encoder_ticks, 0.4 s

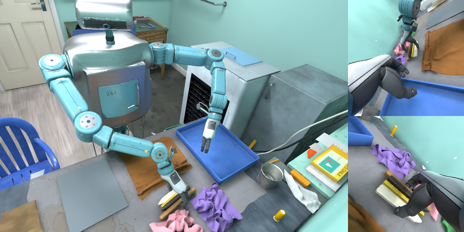R joints 76 -3 -92 51 38 -52 62, 623 49 17, 4 1 -100, 98 18 4, 65, tips 15 8 124, 21 88 125, 4 88 125. L joints 96 66 -107 103 93 -34 -12, 510 272 107, 2 -3 -100, -71 71 -4, 46, tips 16 -16 124, 21 -77 126, 4 -77 126. Torso joints 299. Base. Camera 945 -253 814, -62 46 -64, 53 84 9
2910,2011,998,2623,2484,1461,2756,65,15,8,124,21,88,125,4,88,125,3144,2794,828,3222,3105,1667,1917,46,16,-16,124,21,-77,126,4,-77,126,299,0,0,2048

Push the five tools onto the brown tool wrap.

2927,2049,1006,2737,2465,1388,2809,50,15,24,123,21,81,126,4,81,124,3144,2795,827,3223,3104,1667,1918,46,15,-16,124,21,-77,126,4,-77,125,299,0,0,2048
